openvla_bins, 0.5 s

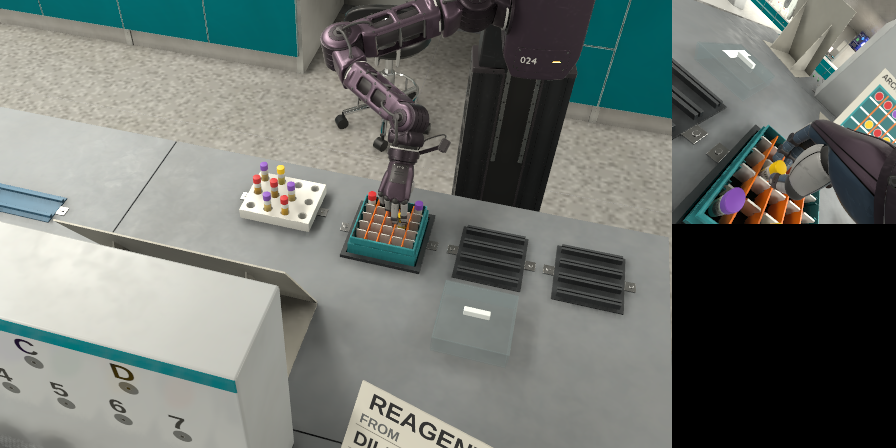R 136 -17 1529, 2 71 70, -28 68 -68, 10, tips 13 27 104, 20 50 105, 5 49 105, -9 36 47, -18 35 43. Base. Camera 1158, -1 -70 -72

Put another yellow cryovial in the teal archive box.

128 130 130 128 128 128 0 128 131 127 127 127 128 128 127 127 128 128 128 128 128 128 128 128 128
